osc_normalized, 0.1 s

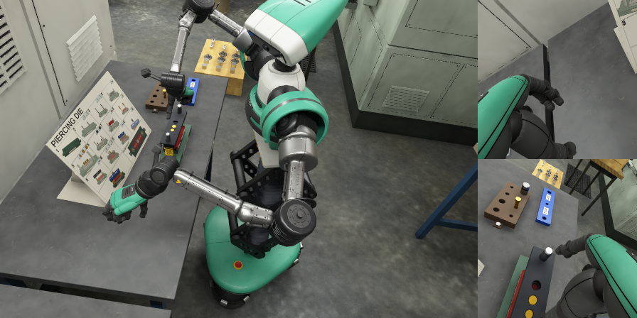R 368 -118 1055, 13 -7 -99, -42 -91 1, 96, tips 15 -12 123, 24 102 126, 6 106 126, -10 40 66, -21 39 59. L 503 356 1045, 0 -1 -100, -100 0 0, 54, tips 15 -12 124, 24 -81 126, 6 -82 126, -10 -40 66, -21 -39 59. Base. Camera 371 937 1849, -18 -69 -70, -98 15 11

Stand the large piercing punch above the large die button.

[0.014, -0.088, -0.011, 0.000, 0.011, -0.043, -0.78, 0.000, 0.026, 0.004, 0.000, -0.030, 0.004, 0.000, -0.022, 0.000, 0.000, 0.000, 0.000, 0.000, 0.000, 0.000, 0.000, 0.000, 0.000, 0.000, 0.000, 0.000, -0.13, 0.000, 0.000, 0.000, 0.000, 0.000, 0.000, 0.000, 0.000, 0.000, 0.000, 0.000, 0.000, 0.000, 0.000, 0.000, 0.000, 0.000, 0.000]
